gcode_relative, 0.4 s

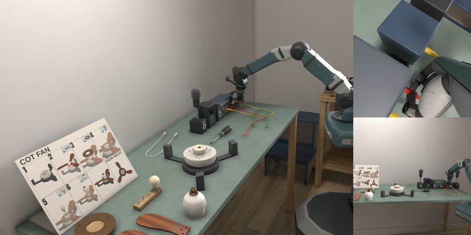R 659 -213 33, 42 47 -77, -29 -74 -61, 0, tips 16 36 106, 19 55 108, 6 45 63. Base. Camera 464 1680 746, 27 -89 -37, -96 -25 -10

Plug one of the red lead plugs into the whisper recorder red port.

G91 G1 X0.9 Y-0.5 Z0.5
